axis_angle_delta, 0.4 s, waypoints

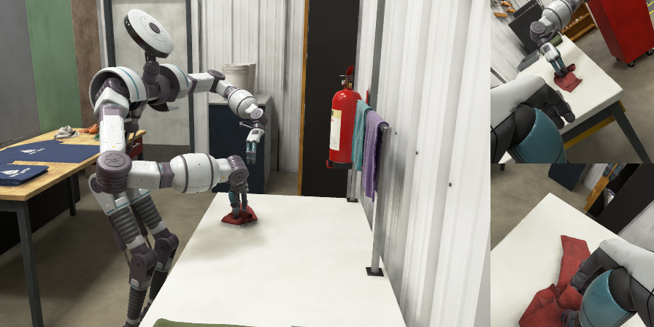R 594 -142 824, 1 -3 -100, -16 99 -3, 20, tips 22 42 151, 30 81 154, 6 83 154. L 455 355 924, 4 -17 -98, -26 95 -17, 76, tips 21 -10 153, 30 -106 155, 6 -106 154. Base. Camera 1280 -1706 1502, -37 89 -26, 92 39 0

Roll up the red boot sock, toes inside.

right position: -0.1 0.4 -0.3; rotation: 0.99 0.14 -0.01 1.1; gripper: 0.0; thumb: 0.2 2.0 -0.6; index: 0.0 -1.5 -0.4; middle: 0.0 -0.8 -0.2
left position: 0.0 0.0 0.0; gripper: 7.6; thumb: 0.0 0.0 0.0; index: 0.0 0.0 0.0; middle: 0.0 0.1 0.0
base: 0.0 0.0 0.0
